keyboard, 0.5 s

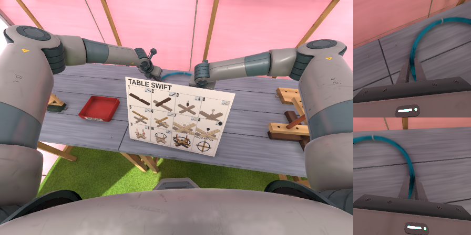R 158 553 565, 18 87 46, 93 1 -38, 17. L -123 554 681, 20 87 46, 92 0 -39, 17. Base. Camera 577, 0 83 56, 100 0 0

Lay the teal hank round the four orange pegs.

R> r92 s1 x3 L> r92 x2
